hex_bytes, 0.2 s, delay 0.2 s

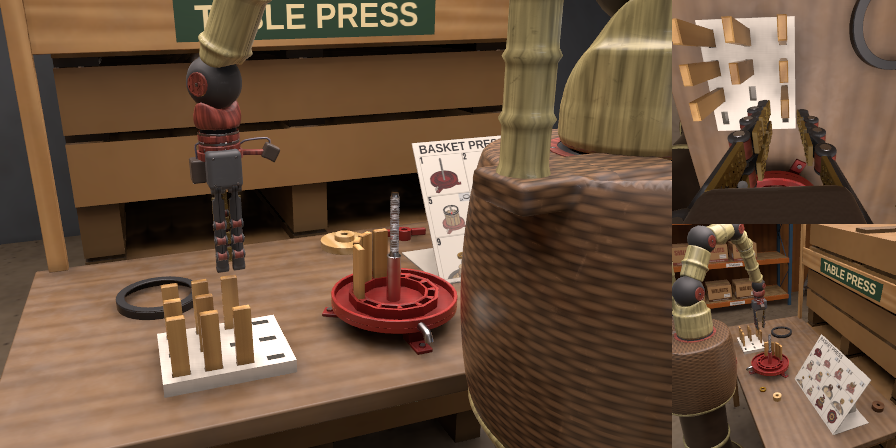R -184 370 940, 0 100 0, -32 0 95, 30. Base. Camera 526, -1 32 95, 100 2 0

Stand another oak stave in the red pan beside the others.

80A8068CC800800800C53800800800
